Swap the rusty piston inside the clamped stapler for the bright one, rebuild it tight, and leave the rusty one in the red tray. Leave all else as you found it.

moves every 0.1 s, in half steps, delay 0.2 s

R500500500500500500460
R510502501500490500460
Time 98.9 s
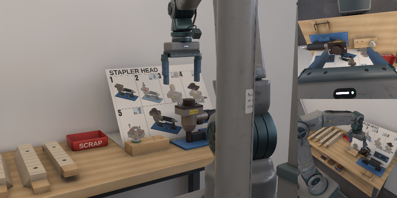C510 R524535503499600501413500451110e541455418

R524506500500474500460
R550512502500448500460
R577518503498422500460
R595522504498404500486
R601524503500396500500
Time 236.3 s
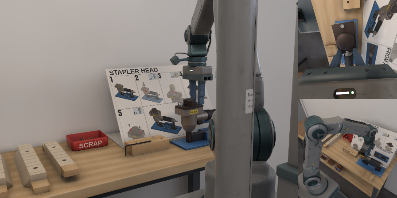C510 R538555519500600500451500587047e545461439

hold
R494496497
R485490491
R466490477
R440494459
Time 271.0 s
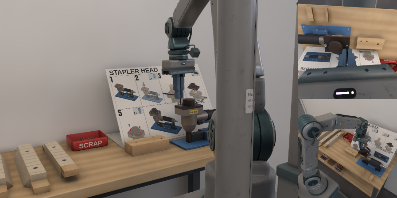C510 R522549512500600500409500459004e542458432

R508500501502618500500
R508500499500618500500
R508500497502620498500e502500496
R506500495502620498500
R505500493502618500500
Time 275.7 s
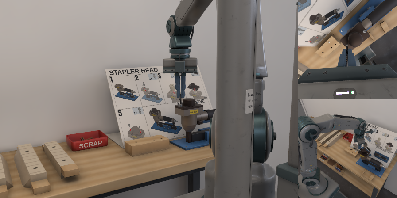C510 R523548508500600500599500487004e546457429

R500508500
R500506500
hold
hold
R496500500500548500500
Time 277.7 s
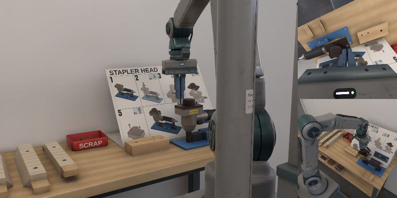C510 R523549512500600500400500499004e542458432

R508500497502618500500
R506500495502618498500
R505500493502618498500
R503500494502618500500
R501500492502616500500
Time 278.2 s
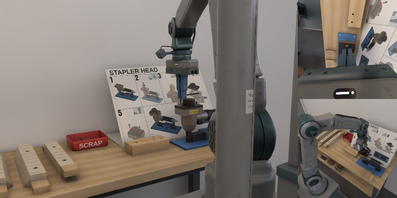C510 R525549511500600500454500589004e540458431

R501500492500616500500
R499500492500618500500
R497500492500618500500
R495500494500618500500
R502500502500466500500
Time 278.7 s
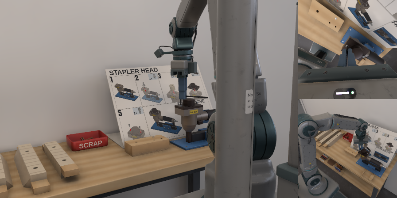C510 R525549509500600500566500575004e539457428

hold
R502500504
hold
hold
R500500500500512500500
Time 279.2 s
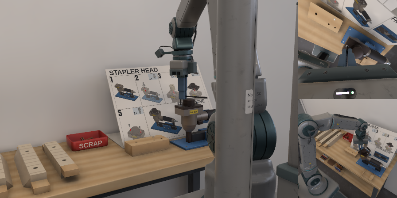C510 R525549509500600500545500589004e539458429

R500498500500524500500
R500496500500518500500
R500494500
R500492500
R500492500500498500500
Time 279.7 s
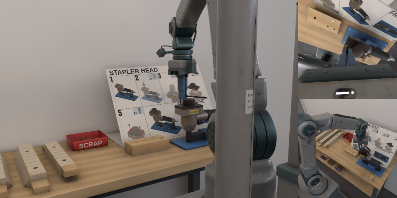C510 R525548509500600500555500583004e539457429

R500492500500484500500
R502490502500464500500
R502484504500436502500
R501478508500412502500
R501478508500398500500
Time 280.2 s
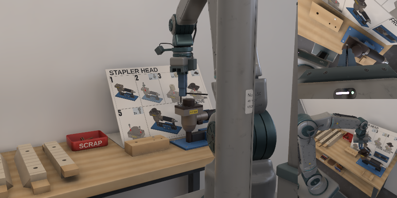C510 R525546510500600500530500595004e540457428

R503480510498394500500
R509488513498392500500
R513496515498392500500
R513500515500392502500
R513500515500392502500
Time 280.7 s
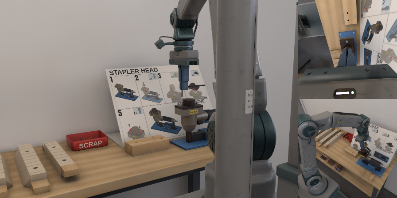C510 R527541513500600500437500578004e541458429

R513500515500392500500
R513500513500394500500
R513500511498392500500
R513500509498392500500
R513500509500392500500
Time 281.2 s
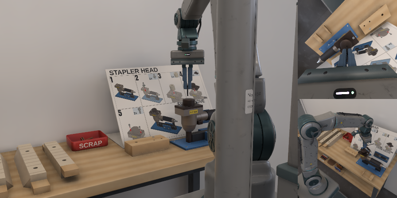C510 R530541516500600500401500488004e542459433

R515500507500392500500
R514500505500392500500
R514500505500392502500
R514502503498392502500e518502502
R514504501500392500500
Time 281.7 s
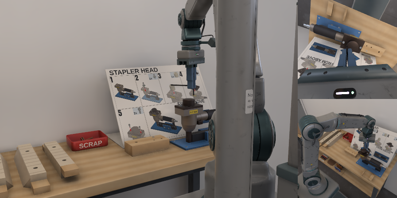C510 R535542518500600500467500406004e545459434

R510510497500394500500
R503512494500402500500
R502512496500426500500
R502508498500452500500
R500502498500476500500
